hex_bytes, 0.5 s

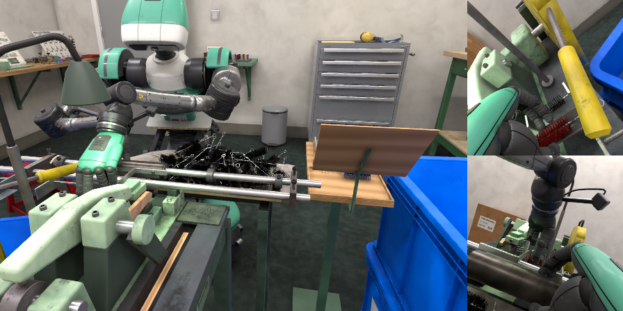R -290 327 713, 31 71 -64, -15 -63 -76, 42, tips 15 20 124, 24 73 125, 7 79 125, -10 41 61, -21 40 55. L -284 331 559, 0 100 0, 19 0 98, 27, tips 16 -25 124, 24 -68 125, 6 -65 124, -10 -43 56, -22 -42 50. Base. Camera 1092, 0 39 92, 100 1 0

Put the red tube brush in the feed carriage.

800800800800800800B8A8008008008008008008008008008008008008008008007E782E7338067FF81BB1B80080080080080F8007FE7DE80A80180880E800800800800800800
